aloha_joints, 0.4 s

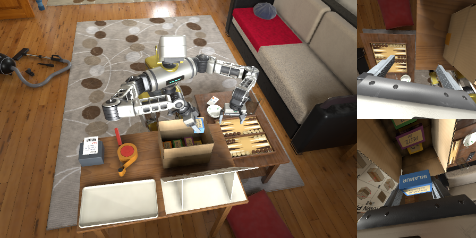R joints 117 42 -95 115 -72 63 9, 413 -41 250, 24 47 -85, -90 43 -1, 69. L joints 91 43 -75 103 94 -105 30, 434 178 176, 0 0 -100, -51 -86 0, 109. Torso joints 305. Base. Camera 1025 -552 1215, -54 35 -76, 50 86 4
[1.586, 0.749, -1.305, 1.798, 1.645, -1.835, 0.523, 0.99, 2.034, 0.732, -1.655, 2.000, -1.260, 1.092, 0.162, 0.62, 0.305, 0.000, 0.000, 0.000]

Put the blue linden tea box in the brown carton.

[1.586, 0.749, -1.305, 1.797, 1.646, -1.835, 0.522, 0.99, 1.985, 0.645, -1.629, 1.921, -1.232, 1.078, 0.065, 0.60, 0.305, 0.000, 0.000, 0.000]
